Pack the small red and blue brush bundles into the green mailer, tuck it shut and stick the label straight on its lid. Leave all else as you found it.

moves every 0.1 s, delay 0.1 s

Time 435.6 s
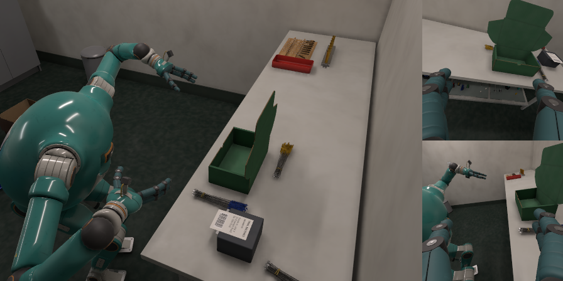C539 R451669414527520594595513470126t500425646i512574647m488574647e379706354 L474669555580541456459483410126t500575645i512426647m488426647e382673633

hold
R500498500 L500498500
R500494500e507502503 L500494500e504501500
R499488500e511501505 L499488500e506499500
R500484500e511496505 L500483500e506494500
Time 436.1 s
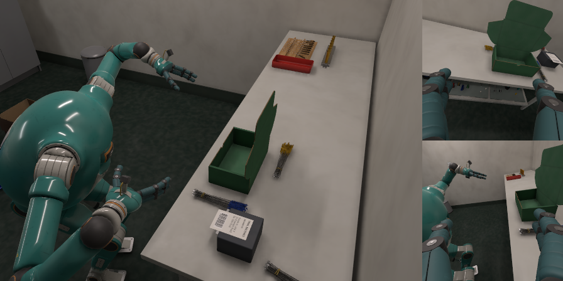C539 R451666414527520594595513470126t500425646i512574647m488574647e382706355 L473666555580541456459483410126t500575645i512426647m488426647e383673633

R500480500e510491504 L500480500500500500500e506490500
R500474500500500499500e511486503 L500475500e507486500
R500475500e509484503 L499475500e506485500
R500478500e507484503 L499477500e503483500
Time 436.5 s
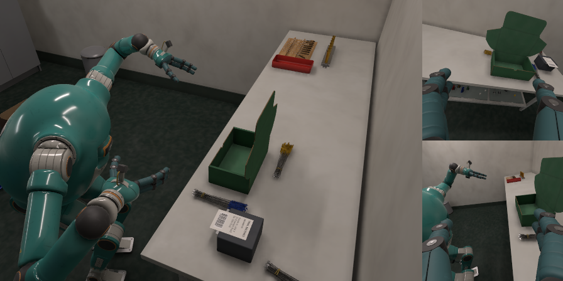C539 R451655414527520594595512470126t500425646i512574647m488574647e386701357 L473655555580541456459483410126t500575645i512426647m488426647e386667633

R499478500e506484503 L500478500500500499500e502482500
R499479500e505483503 L500479500e502483500
R500479500e504482503 L500479500e501481500
R500478500e504481503 L500478500e501479500
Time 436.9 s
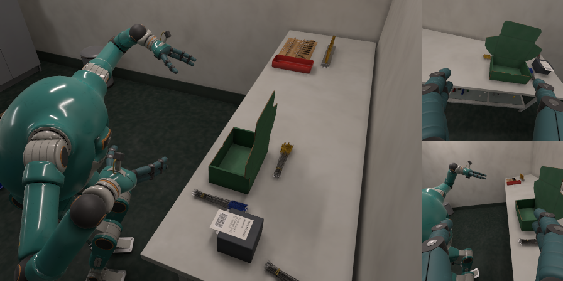C539 R450645414527520594595512471126t500425646i512574647m488574647e388693358 L473645555580540456459483410126t500575645i512426647m488426647e387659633

R500478500e504481503 L500478500e501479500
R500476500e505480502 L500475500e501478500
R500479500500500499500e503482503 L500479500e500480500
R499478500e503481503 L499479500e499480500
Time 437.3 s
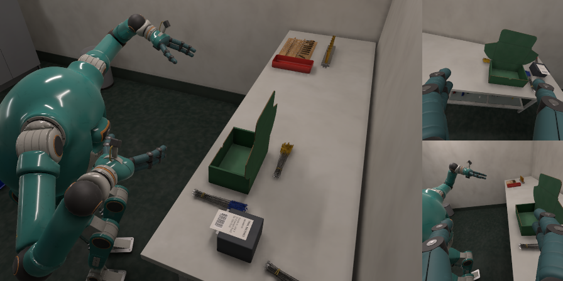C539 R450636414527519594595512471126t500425646i512574647m488574647e390685359 L473636555580540456459483410126t500575645i512426647m488426647e387650633

R499479500e502481503 L499479500500500499500e498480500
R500480500e502481503 L500480500e498479500
R500481500e502482504 L500480500e498479500
R500480500e502481504 L499479500e497478500
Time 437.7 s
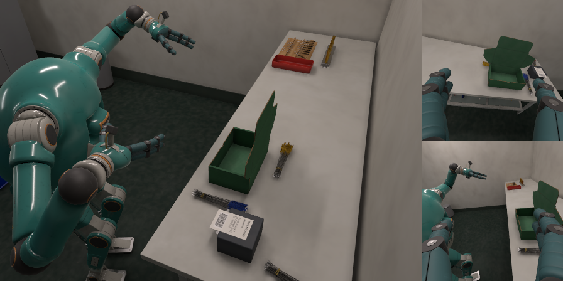C539 R450628414527519594595512471126t500425646i512574647m488574647e391677361 L473628555581539456459484410126t500575645i512426647m488426647e387641633

R500479500e501480505 L499480500e496477500
R500479500e501479505 L500480500e496475500
R500481500e500480506 L501481501e495475500
R501487500e498483507 L501487501500500501500e493476500
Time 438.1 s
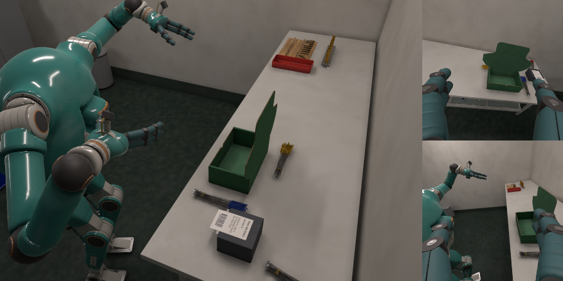C539 R450618414527519594595512471126t500425646i512574647m488574647e392668363 L473618555581539456459484410126t500575645i512426647m488426647e385631633

R502492500499501501500e497487507 L501493500e494480500
R503499500e499494505 L502500500500499502500e498491499
R502502500500500501500 L502503500e502500500
hold
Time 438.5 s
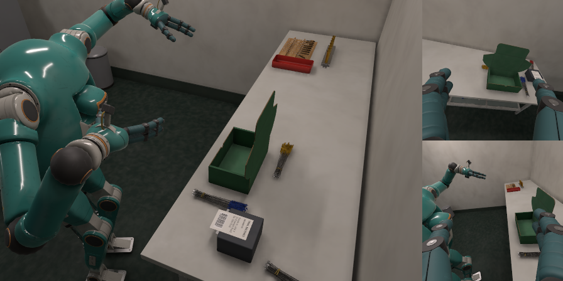C539 R451618414527520594595514470126t500425646i512574647m488574647e391665365 L474619555580541456460483410126t500575645i512426647m488426647e383626632

hold
hold
hold
B504500500
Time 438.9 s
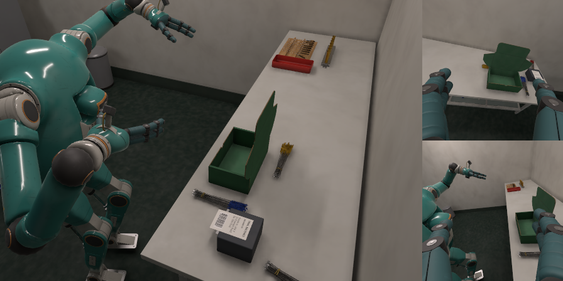C539 R451618414527520594595513470126t500425646i512574647m488574647e391665365 L474618555580541456460483410126t500575645i512426647m488426647e384626632

B514501500
B528503500
B541504500
B551505501
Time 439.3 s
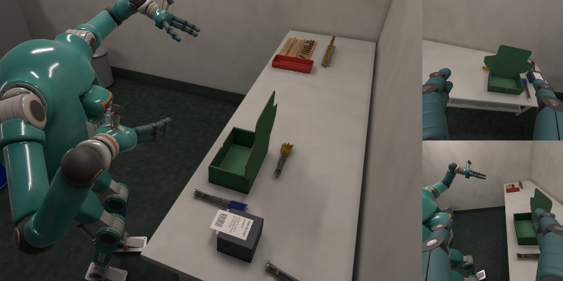C539 R464618415527520594595513470126t500425646i512574647m488574647e402665366 L487618556580541456460483410126t500575645i512426647m488426647e394626633

B558506501
B561506501
B561506500
B557505500
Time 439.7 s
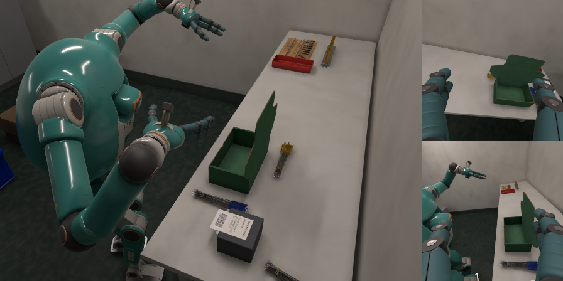C539 R488618416527520594595513471126t500425646i512574647m488574647e428665367 L510618557580541457460483410126t500575645i512426647m488426647e420626635

B551505500
B541504501
B529503501
B515501500
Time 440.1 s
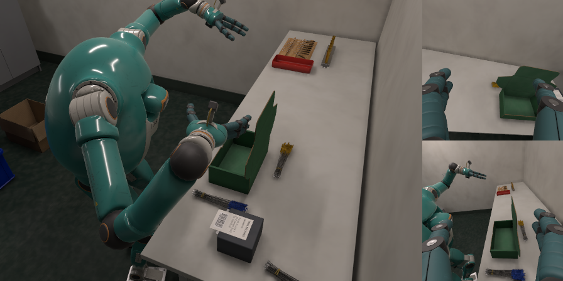C539 R508618418526520594595513471126t500425646i512574647m488574647e447665369 L531618559580541457460483410126t500575645i512426647m488426647e438626636

hold
hold
hold
hold
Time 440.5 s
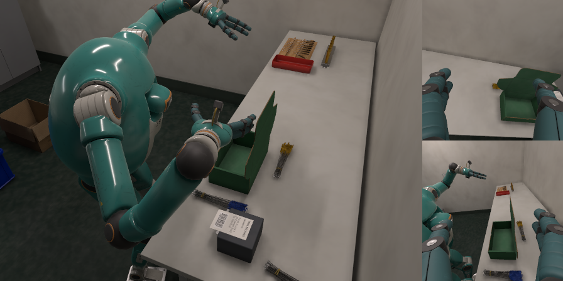C539 R507618417526520594595513471126t500425646i512574647m488574647e448665368 L529618558580541457460483410126t500575645i512426647m488426647e439626636

hold
hold
hold
R498497486506502502500t500504500i500496500m500496500
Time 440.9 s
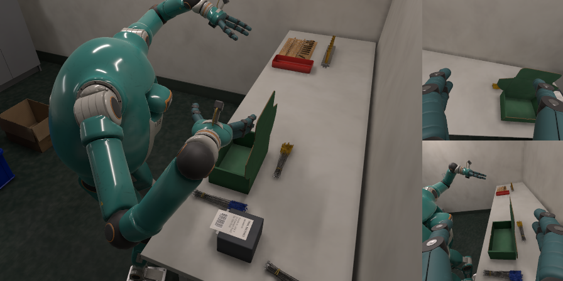C539 R507618417526520594595513471126t500425646i512574647m488574647e448665368 L530618558580541457460483410126t500575645i512426647m488426647e439626636

R498493471514506504500t500512500i500488500m500488500
R506487461524514502500
R515481456532523499500t500510499i500490499m500490499
R521484452535528499500t500507499i500490499m500490499 L500500500
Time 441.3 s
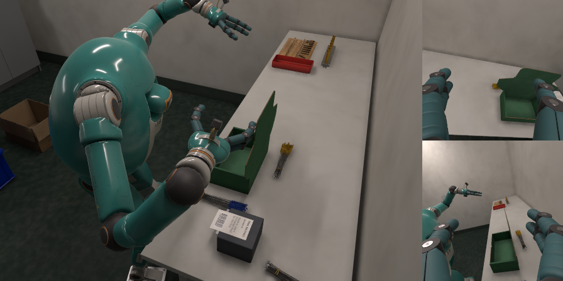C539 R512611399550484585585530456104t500439646i512559647m488559647e442674373 L530618558580541457460483410126t500575645i512426647m488426647e440626636

R524489451536529501500t500506500i500489500m500489500
R523495454538524508500t500506500i500488500m500488500
R520500461540515514500t500506500i500487500m500487500
R517503468542507516500t500508500i500488500m500488500
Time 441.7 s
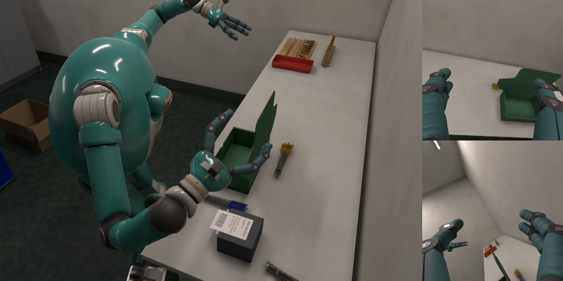C539 R522609379577456547563567460081t500446645i512545646m488545646e435686381 L530618558580541457460483410126t500575645i512426647m488426647e440626636

R514505474543501516500t500508500i500488500m500488500
R512506477544497514500t500509500i500495500m500495500
R511507478545495512500t500509500i500495500m500495500
R511508478546494509500t500509500i500496500m500496500
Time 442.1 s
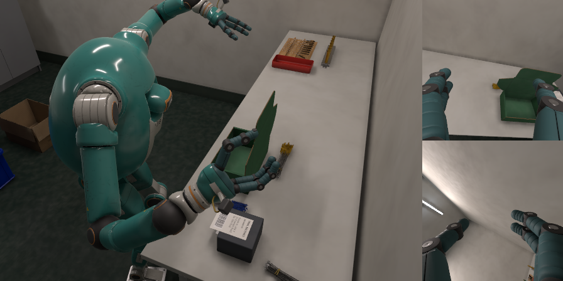C539 R527612369584451522549587507065t500456646i512537647m488537647e426687382 L530618558580541457460483410126t500575645i512426647m488426647e440626636

R511509477547494506500t500510500i500496500m500496500
R511510478547494502500t500506499i500494499m500494499
R510511479546494500500t500502500i500499500m500499500
R509513480546493498500t500506499i500495499m500495499
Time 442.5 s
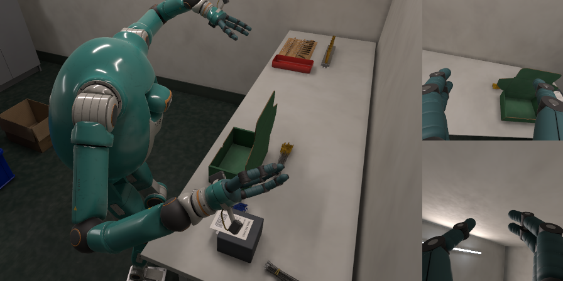C539 R532617358586449491542557571051t500464645i512532646m488532646e417681375 L530618558580541457460483410126t500575645i512426647m488426647e440626636

R509514481547492497500t500502500i500501500m500501500
R509515483547492496500
R509516486545491496500
R510518488545490495500
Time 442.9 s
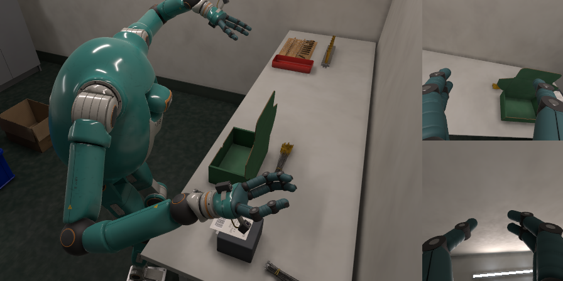C539 R535624351585458468532494594049t500466645i512532646m488532646e417677372 L530618558580541457460483410126t500575645i512426647m488426647e440626636

R511518490545489495500
R512519493545489496500
R511520495544489496500
R512521498544489495500
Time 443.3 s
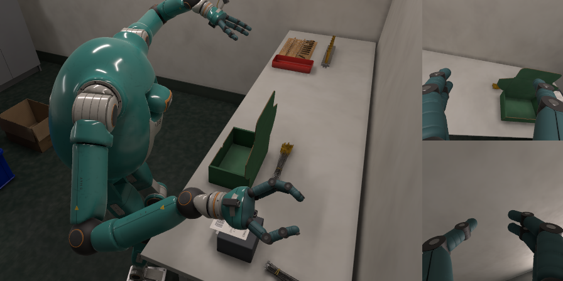C539 R540633348588476459516433572049t500466645i512532646m488532646e422679373 L530618558580541457460483410126t500575645i512426647m488426647e440626636

R513521499545489495500
R513520501545490495500
R513521502545491495500
R513521504545492495500
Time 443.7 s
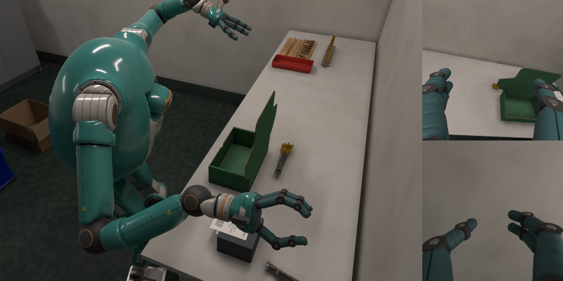C539 R545641348592494461503403523049t500466645i512533646m488533646e428682376 L530618558580541457460483410126t500575645i512426647m488426647e440626636

R513521504546494495500
R512520504546496496500e520508512
R512521505546498498500
R511522505546501500500
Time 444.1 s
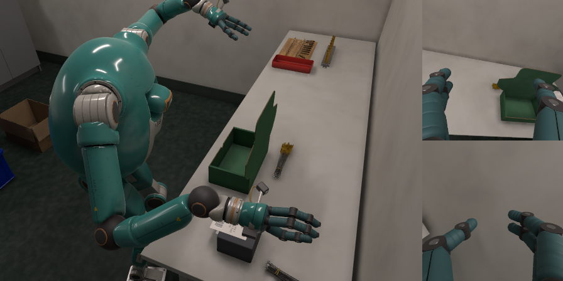C539 R551653351594515469496415447049t500466645i512533646m488533646e436686382 L530618558580541457460483410126t500575645i512426647m488426647e440626636

R511523505546503502500
R510525505545506504500
R509526505544509507500
R507527506543512510500
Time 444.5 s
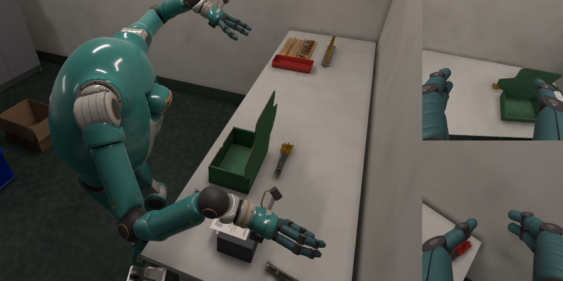C539 R555664353589540478492466406049t500466645i512533646m488533646e450688391 L530618558580541457460483410126t500575645i512426647m488426647e440626636

R505529507542515513500
R503531507539517518500
R501533507535518523500
R498536507529520528500
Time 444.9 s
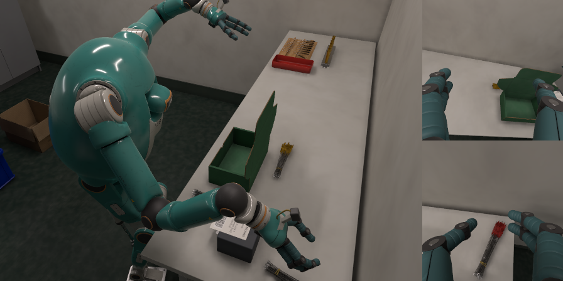C539 R556677357572569487472511405049t500466645i512533646m488533646e466683396 L530618558580541457460483410126t500575645i512426647m488426647e440626636

R497538508523520533500
R500537507514518534500
R504534504504514531500
R508528502499508523500
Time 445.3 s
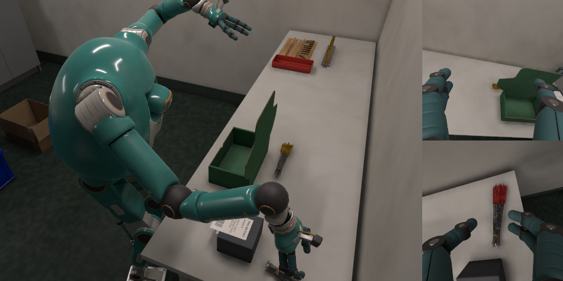C539 R555696360524597491441508420049t500466645i512533646m488533646e480671397 L530618558580541457460483410126t500575645i512426647m488426647e440626636

R511521501497504514500
R507512500498502507500
hold
R500500500
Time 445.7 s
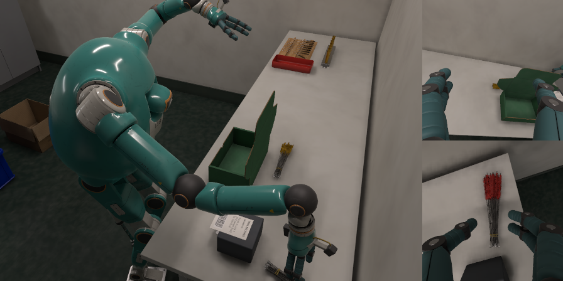C539 R557700360515598489438500421049t500466645i512533646m488533646e485665398 L530618558580541457460483410126t500575645i512426647m488426647e440626636

hold
R500502501
R499510502
R497519502
R496527502
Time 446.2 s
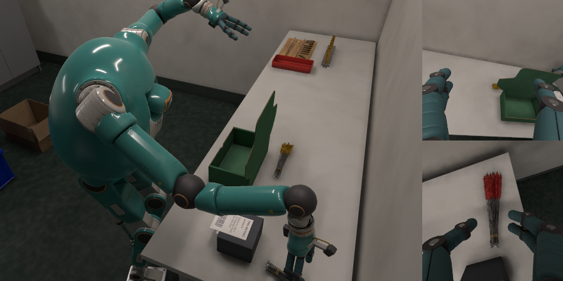C539 R556704361515598489438500421049t500466645i512533646m488533646e484667399 L530618558580541457460483410126t500575645i512426647m488426647e440626636

R497530502
R498530502
R500527501
R500521500
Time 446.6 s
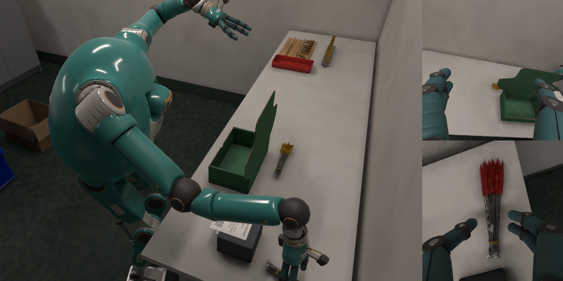C539 R555717362515598489438500421049t500466645i512533646m488533646e481672400 L530618558580541457460483410126t500575645i512426647m488426647e440626636

R500514500
R500507500
hold
hold
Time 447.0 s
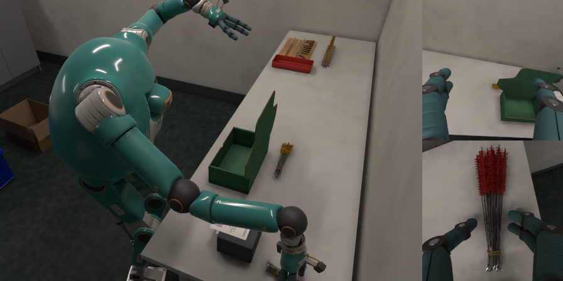C539 R555720362515598489438500421049t500466645i512533646m488533646e480673401 L530618558580541457460483410126t500575645i512426647m488426647e440626636

hold
R500501500t500504501i500496501m500496501
hold
R500501500t500505500i500495500m500495500
Rt500506500i500495500m500495500
Rt500506500i500495500m500495500
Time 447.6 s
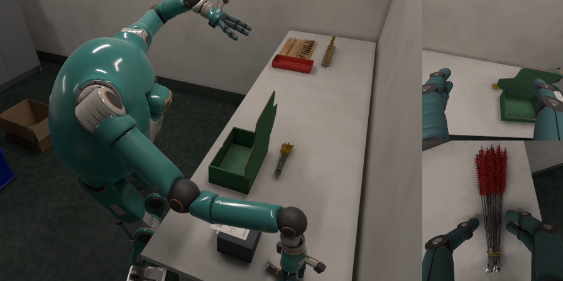C539 R555721362515598489438500421039t500472646i512528647m488528647e480673401 L530618558580541457460483410126t500575645i512426647m488426647e440626636

Rt500505500i500495500m500495500
Rt500501500i500499500m500498500
Rt500512496i500492497m500492497
Rt500523491i500483494m500484494
Rt500531486i500477492m500477492
hold
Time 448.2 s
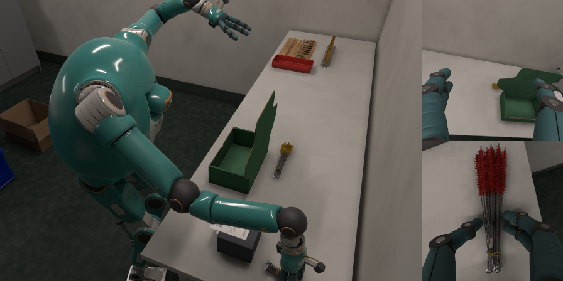C539 R555721362515598489438500421031t500476645i512524646m488524646e480673401 L530618558580541457460483410126t500575645i512426647m488426647e440626636

Ri500477492m500477492
R500498500t500528487
R499485500500498500500m500475491
R498469499500494500500e500494491
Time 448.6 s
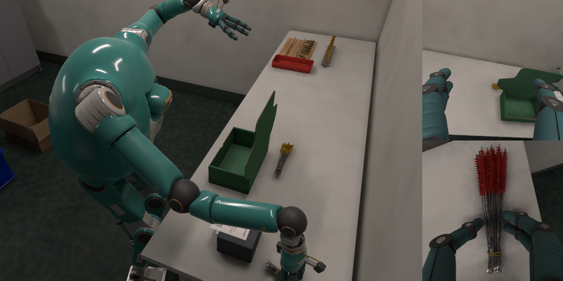C539 R555716362516598489440500420030t500477645i512522645m488525647e480673401 L530618558580541457460483410126t500575645i512426647m488426647e440626636

R496461499500486500500i500481494
R492462500500478500500
R490470502501474500500
R487479503501474500500
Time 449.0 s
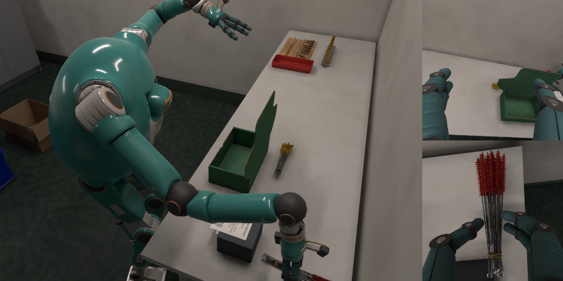C539 R552702362519598495469501405029t500477645i512522646m488525647e479670395 L530618558580541457460483410126t500575645i512426647m488426647e440626636

R484485505501474500500
R481488508501474500500
R476491512501474500500
R471491515501475500500e476508484
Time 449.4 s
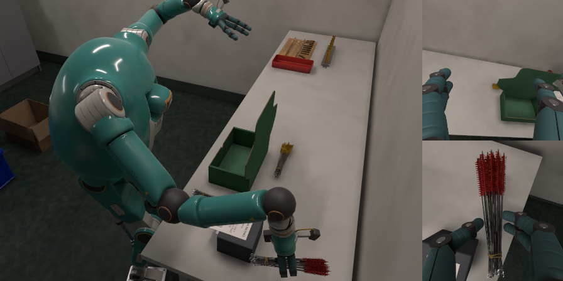C539 R543696367520598504508503400029t500477645i512522646m488525647e473673391 L530618558580541457460483410126t500575645i512426647m488426647e440626636

R465492521502475501500e463503470
R459494526502476502500e455498463
R455496532502478502500e454497467
R454495536502480502500e457494472
